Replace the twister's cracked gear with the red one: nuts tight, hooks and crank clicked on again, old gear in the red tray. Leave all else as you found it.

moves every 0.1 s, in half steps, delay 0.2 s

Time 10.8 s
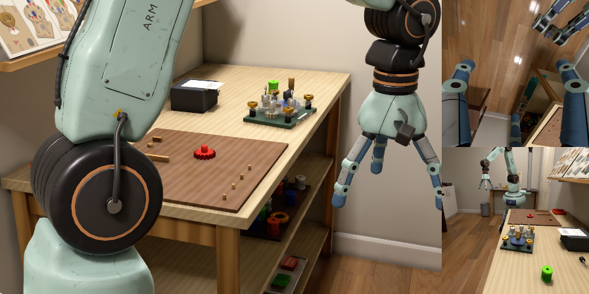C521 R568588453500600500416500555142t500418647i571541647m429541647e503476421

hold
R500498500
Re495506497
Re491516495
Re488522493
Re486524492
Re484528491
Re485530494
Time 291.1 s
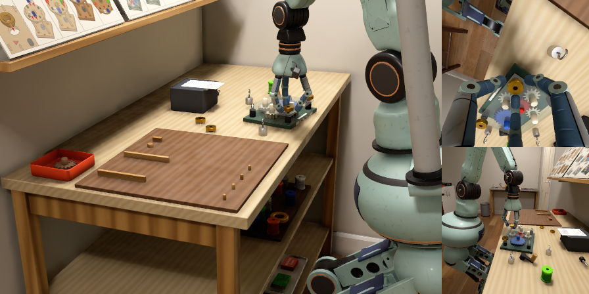C521 R550618650500600500405500530037t500474647i523513647m477514647e580490602

R500500500500386500500
R500500500498390499500
R500500500498390499500
R500500500500386500500
R500500500500386500500
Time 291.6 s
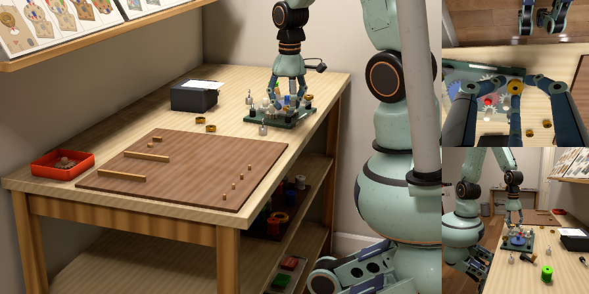C521 R550618650500600500428500430037t500474647i523513647m477514647e580490602

R500500500500388500500
R500500500499396502500
R500500500500436500500
R500500500500478500500
R500500500
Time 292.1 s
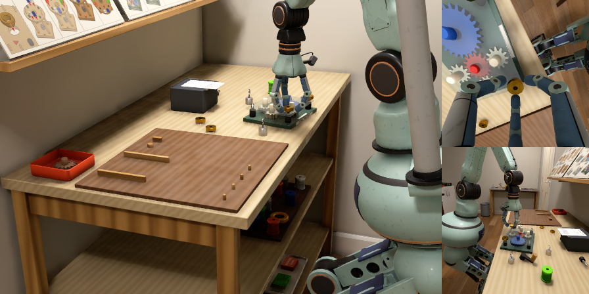C521 R550618650500600500521500402037t500474647i523513647m477514647e580490602

hold
Rt500505500i495497500m505497500
hold
R500500500500502500500t500505500i494497500m505497500
R500500500500504500500t500505500i494497499m505497499
R500500500500504500500t500501500i498500499m505497499
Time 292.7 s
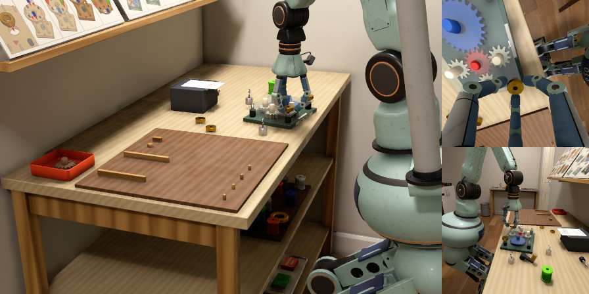C521 R550618650500600500525500403030t500477647i520511647m480512647e580490602

R500500500500512500500t500503498i494497497m505497497
R500500500500528500500t500507497i489494495m510494495
R500500500500562500500t500508497i489494495
R500500500500596500500
R500500500500610500500t500508497i489495495m510493495
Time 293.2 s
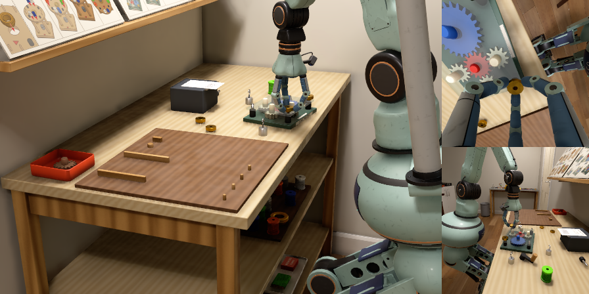C521 R550618650500600500513500401025t500479646i518509647m483511647e580490602

R500500500501614498500t500509496i487494494m511492494
R500500500501612498500i486493493m512491493
R500500500500612500500t500510496i485493493m513491493
R500500500500614500500
R500498500500612500500i486493493
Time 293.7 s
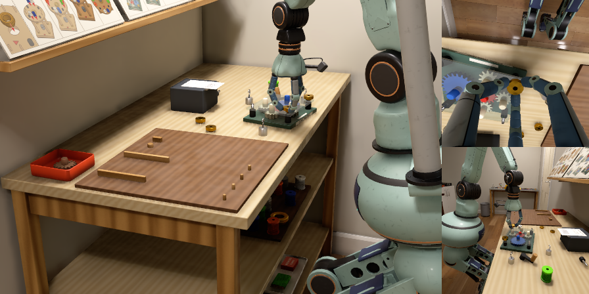C521 R550618650500600500424500435024t500480646i517509647m483510646e580490602

R500498500500612500500
R500500500500614500500
R500500500500612500500
R500500500500614500500
R500500500501614498500
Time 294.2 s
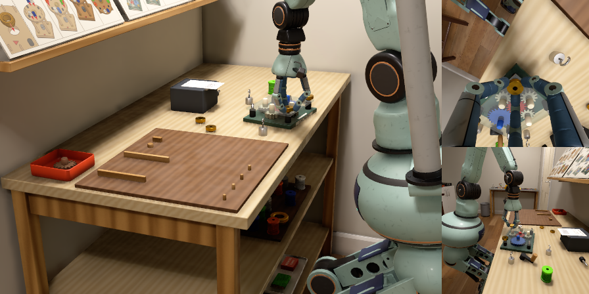C521 R550618650500600500407500536024t500480646i517509646m483510646e580490602

R500498500501612498500
R500500500502614501500
R501500498502612501500
R501498498500610500500
R500500500500612500500
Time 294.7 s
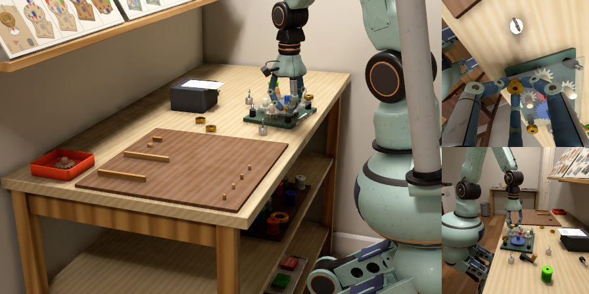C521 R550618650500600500489500599024t500480646i517509646m483510646e580490602

R500500500500614500500
R500498500500612500500
R500500500501612498500
R500500500501614498500
R500500500502614501500
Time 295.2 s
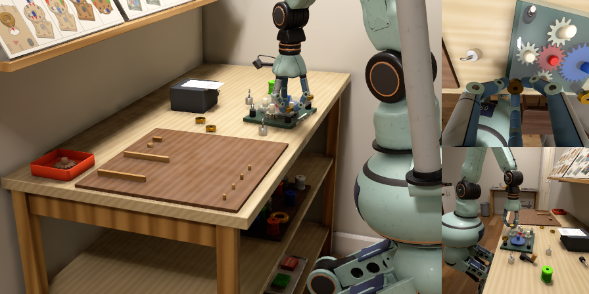C521 R550618650500600499581500558024t500480646i517509646m483510646e580490602

R500500500502614501500
R500500500500614500500
R500500500500604500500
R500498500501564498500
hold
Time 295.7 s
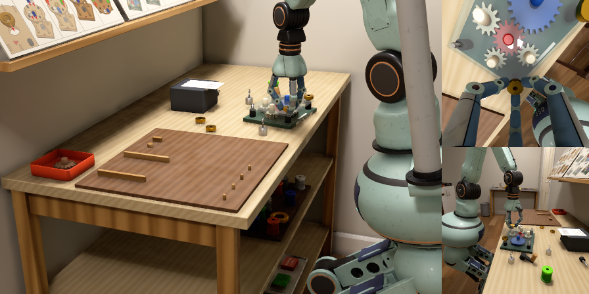C521 R550618650500600500589500455024t500480646i517509646m483510646e580490602

R500500500500502500500
hold
hold
Rt500508496i490494495m510494495
R500500500500496500500t500503499i496498499m503498499
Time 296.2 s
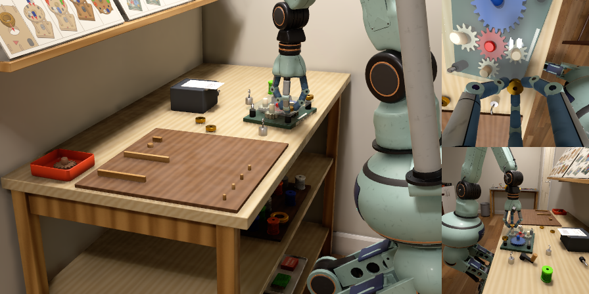C521 R550618650500600500573500432024t500480646i517509646m483510646e580490602

R500500500500486500500t500499500i501501500m499500500
R500500500500470500500t500497500i503502500m497502500
R500500500498436499500t500495500i504502500m496503500
R500500500498406499500t500495500i505502500m496503500
R500500500500390500500t500497500
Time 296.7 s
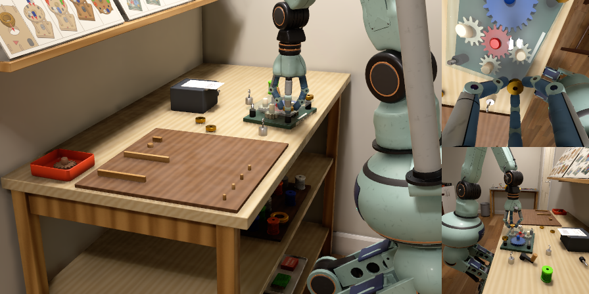C521 R550618650500600500584500446029t500477646i519511647m480511647e580490602

R500500500499388502500i502501500
R500500500499388502500
R500500500500388500500
R500500500500388500500
R500500500500386500500
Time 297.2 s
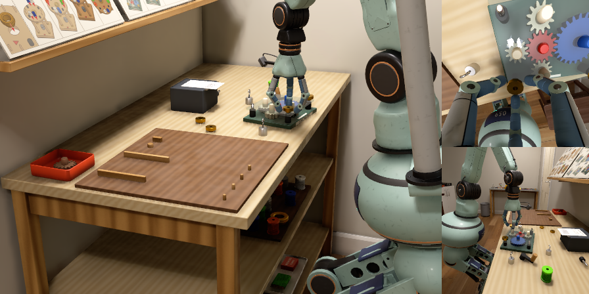C521 R550618650500600500589500546037t500474646i523513647m477514647e580490602

R500500500500388500500
R500500500498388499500
R500500500498386499500
R500500500499386502500
R500500500499388502500
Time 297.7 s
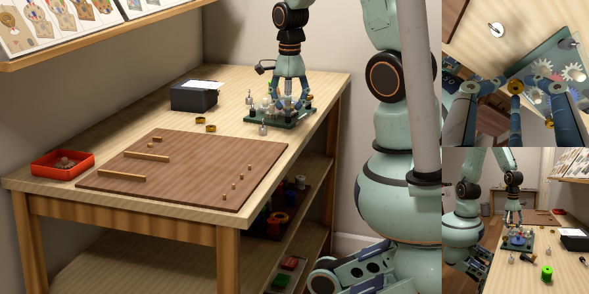C521 R550618650500600500502500600037t500474646i523513647m477514647e580490602

R500500500500388500500
R500500500500388500500
R500500500500390500500
R500500500500386500500
R500500500500388500500
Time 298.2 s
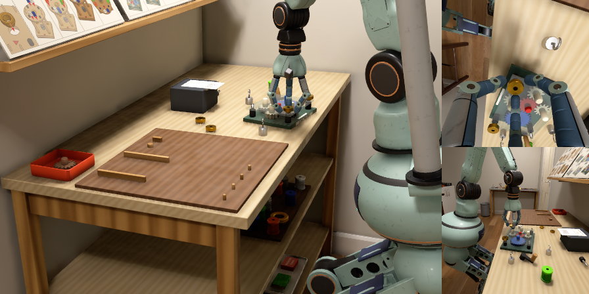C521 R550618650500600500413500549037t500474646i523513647m477514647e580490602

R500500500500388500500
R500500500500388500500
R500500500500388500500
R500500500500388500500
R500500500500388500500
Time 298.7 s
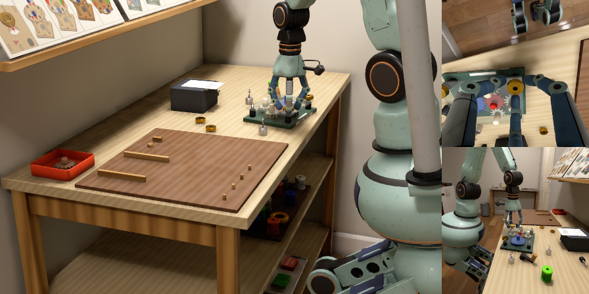C521 R550618650500600500415500447037t500474646i523513647m477514647e580490602

R500500500500388500500
R500500500500388500500
R500500500500394500500
R500500500500436500500
hold
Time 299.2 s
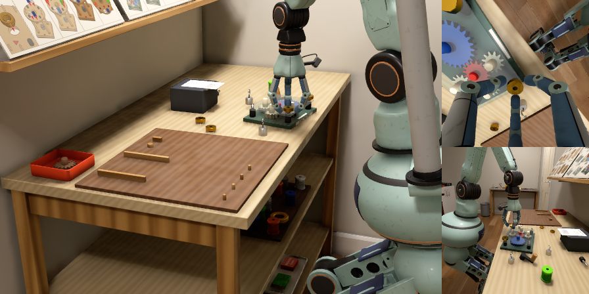C521 R550618650500600500506500400037t500474646i523513647m477514647e580490602

hold
hold
Rt500505500i495498500m505497500
R500500500500502500500
Rt500505500i495497500
R500500500500504500500t500505500i495497500m505497500
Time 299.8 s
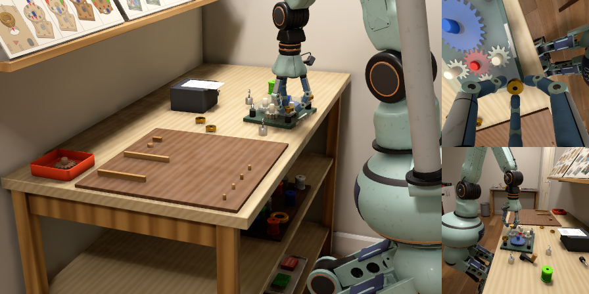C521 R550618650500600500525500403033t500476647i521512647m479512647e580490602

R500500500500514500500t500499500i495497500m505497500
R500500500500528500500t500502499i496498498m503498498
R500500500500562500500t500507497i491496495m507495496
R500500500500596500500t500512495i487493492m512492493
R500500500501610498500t500512495i485493493m513491493
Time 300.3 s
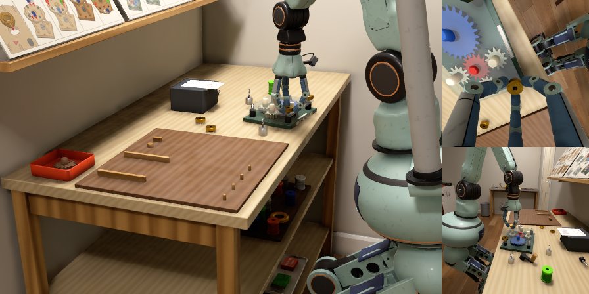C521 R550618650500600500507500400026t500478647i518510647m482511647e580490602

R500500500501612498500i486493493
R500500500500612500500
R500498500500612500500
R500498500500612500500
R500500500500612500500
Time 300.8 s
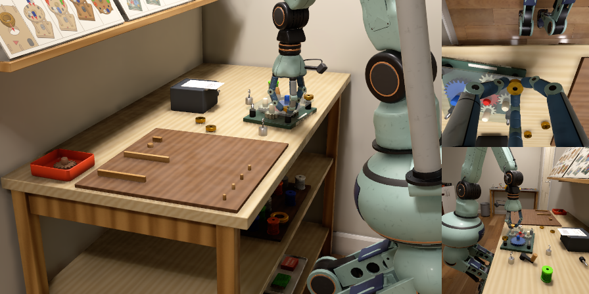C521 R550618650500600500417500444024t500480646i517510646m482510646e580490602

R500500500500612500500
R500498500501612498500
R502498501501612498500
R502500501500612500500
R500500500502612501500
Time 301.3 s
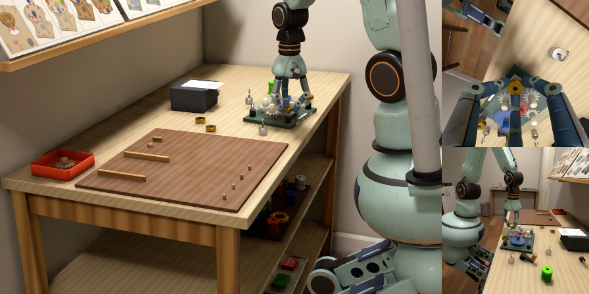C521 R550618650500600500412501547024t500480646i517510646m482510646e580490602

R500498500500614500500
R502498501500612500500
R502500501500614500500
R501500498500612500500
R501500498500612500500
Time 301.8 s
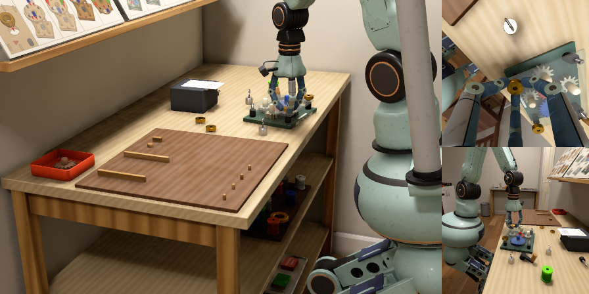C521 R550618650500600500499500600024t500480646i517510646m483510646e580490603

R500500500501612498500
R500498500501612498500
R501498498502612501500
R501500498502612501500
R500500500500614500500
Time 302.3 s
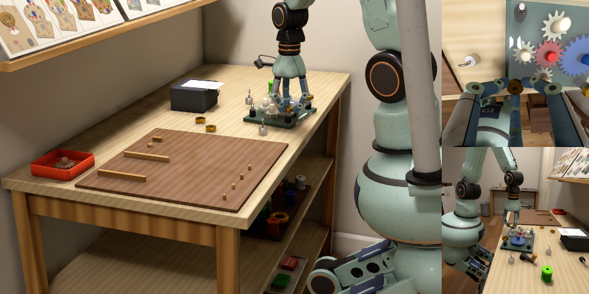C521 R550618650500600500588500548024t500480646i517510646m483510646e580490603

R500500500500612500500
R500500500501610498500
R500498500501604498500
R500500500500564500500
R500500500500524500500
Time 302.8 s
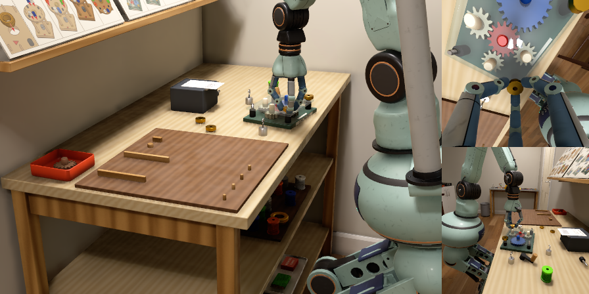C521 R550618650500600500585500447024t500480646i517510646m483510646e580490603

hold
hold
R500498500500498500500t500508497i490494495m510493495
R500498500500496500500t500503499i497498499m504498499
R500500500500486500500t500499500i501501500m499501500
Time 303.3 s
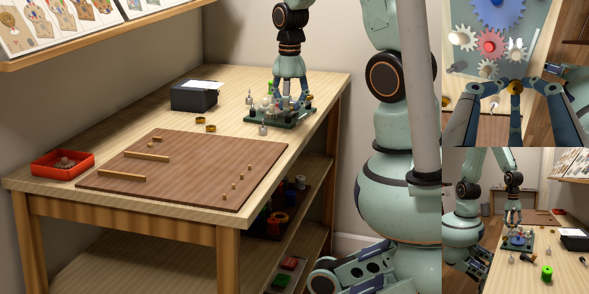C521 R550618650500600500573500431024t500480646i517510646m483510646e580490603

R500500500500470500500t500497500i503502500m497502500
R500500500500436500500t500495500i504502500m496503500
R500500500500404500500
R500500500500392500500i503501500
R500500500499388502500
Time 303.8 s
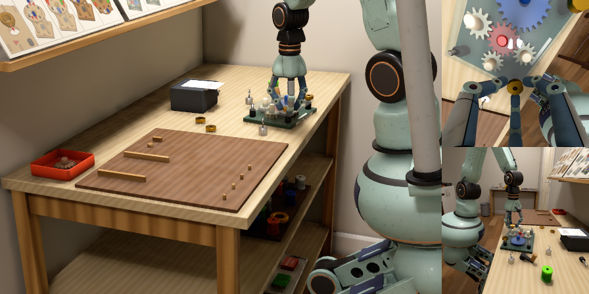C521 R550618650500600500593500463032t500475647i520512647m479512647e580490602

R500500500497386501500
R500500500500388500500
R500500500500386500500
R500500500500388500500
R500500500500388500500
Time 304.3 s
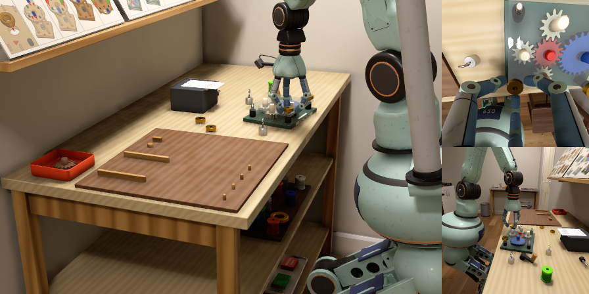C521 R550618650500600500577500564036t500474647i522513647m478513647e580490602

R500500500500386500500
R500500500498386499500
R500500500498386499500
R500500500499388502500
R500500500499386502500
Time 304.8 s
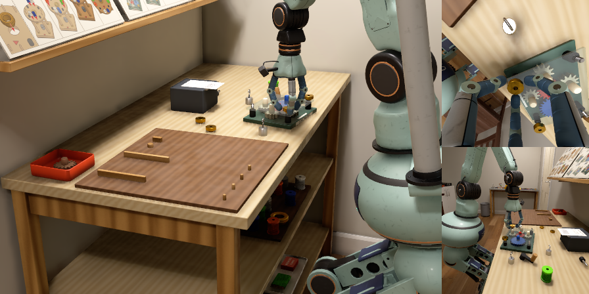C521 R550618650500600500481500598036t500474647i522513647m478513647e580490602

R500500500500388500500
R500500500500388500500
R500500500500388500500
R500500500500386500500
R500500500500388500500
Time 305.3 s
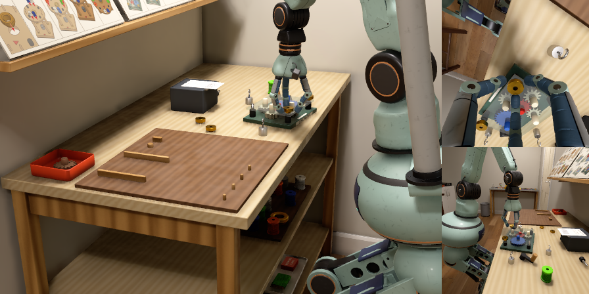C521 R550618650500600500404500529036t500474647i522513647m478513647e580490602

R500500500500388500500
R500500500500388500500
R500500500500386500500
R500500500500388500500
R500500500500388500500
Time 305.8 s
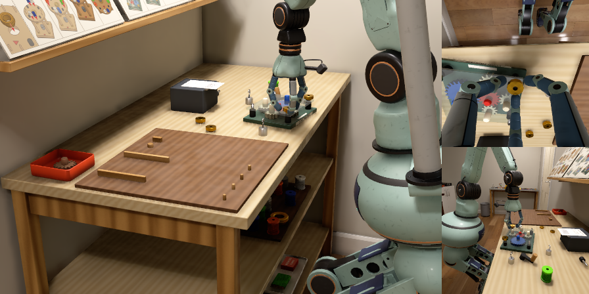C521 R550618650500600500429500430036t500474647i522513647m478513647e580490602

R500500500500388500500
R500500500500394500500
R500500500500434500500
hold
hold
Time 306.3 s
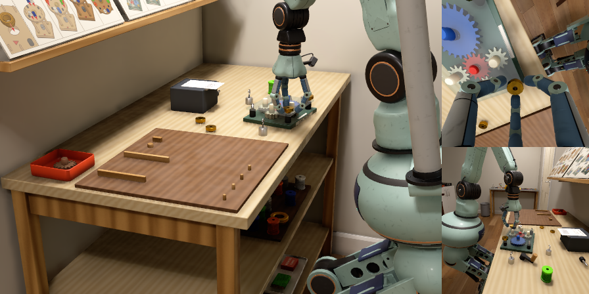C521 R550618650500600500521500402036t500474647i522513647m478513647e580490602

hold
Rt500505500i495497500m505497500
R500500500500502500500
Rt500505500m505497500
R500500500500504500500t500505500i495497500m505497500
R500500500500514500500t500503499i496498498m504497498
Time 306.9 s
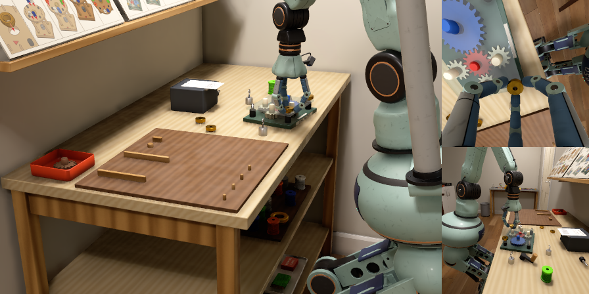C521 R550618650500600500524500403028t500478647i519511647m481511647e580490602

R500500500500528500500t500506497i491495496m509494495
R500500500500562500500t500510495i486493493m514491492
R500500500500596500500t500511495i486492493m514491492
R500500500501610498500
R500500500501612498500i486493493
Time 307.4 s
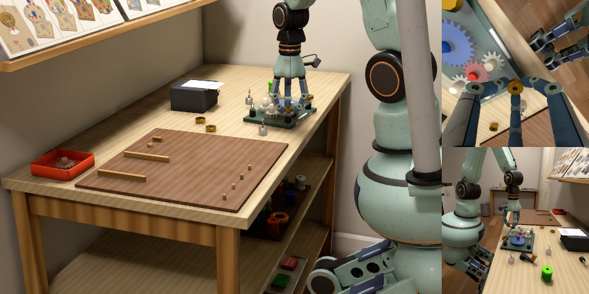C521 R550618650500600500488500401025t500479646i518510647m483510647e580490602

R500500500500612500500
R500498500500614500500
R500498500500612500500
R500500500500612500500
R500500500500614500500
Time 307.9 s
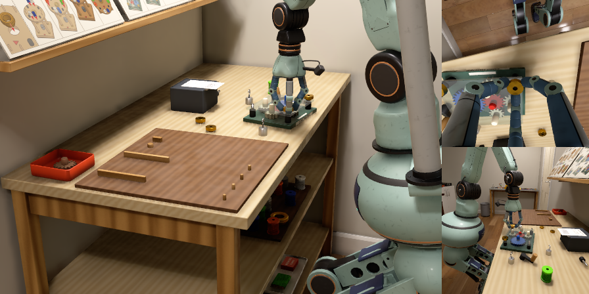C521 R550619650500600500407500463024t500480646i517510647m483510647e580490603

R500500500501614498500
R500498500501612498500
R500498500502612501500
R502500501502610501500
R500500500500612500500
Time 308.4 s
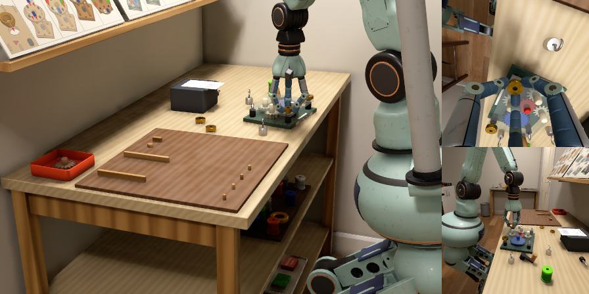C521 R550619650500600500424500565024t500479646i517510647m483510647e580490603

R500500500500614500500
R501500498500614500500
R501498498500612500500
R500500500500612500500
R500500500500614500500
